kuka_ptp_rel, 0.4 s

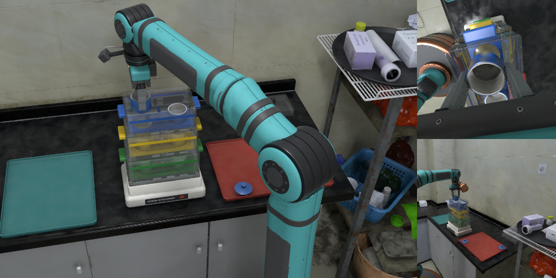R joints -50 -2 90 0 92 117, 434 440 1071, 0 0 -100, 92 39 0, 55. Base. Camera -653 77 1893, 75 12 -65, 18 -98 2

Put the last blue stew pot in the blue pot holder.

PTP_REL {A1 0.03, A2 -0.22, A3 4.02, A4 0.00, A5 -3.80, A6 -0.04}
GRIP(45.2)
